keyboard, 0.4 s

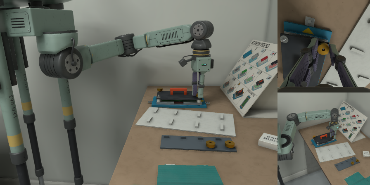R 236 276 876, 0 100 0, 6 0 -100, 23. Base. Camera 339, -1 29 96, 100 4 0

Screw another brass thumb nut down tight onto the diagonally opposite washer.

> e26 z15
